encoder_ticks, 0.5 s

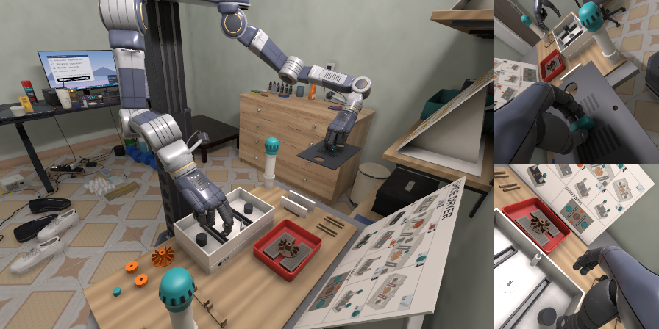R joints 38 14 -25 87 22 -65 -26, 514 -272 129, 0 0 -100, 98 20 0, 74, tips 15 2 124, 24 91 125, 6 91 126, -10 41 65, -21 39 60. L joints 42 58 -62 41 86 -87 -100, 541 296 162, 0 0 -100, 0 100 0, 9, tips 15 -35 124, 24 -59 125, 6 -59 125, -10 -41 59, -20 -38 54. Torso joints 764. Base. Camera 864 -536 529, -59 65 -48, 73 69 4
2482,2203,1761,3038,2297,1303,1748,74,15,2,124,24,91,125,6,91,126,-10,41,65,-21,39,60,2530,2711,1338,2518,3031,1056,915,9,15,-35,124,24,-59,125,6,-59,125,-10,-41,59,-20,-38,54,764,0,0,2048

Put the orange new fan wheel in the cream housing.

2650,2153,1857,3039,2431,1191,1392,74,15,2,124,24,91,125,6,91,126,-10,41,65,-21,39,60,2529,2712,1338,2517,3031,1056,915,0,17,-54,118,22,-50,122,6,-49,121,-10,-41,58,-20,-38,54,764,0,0,2048
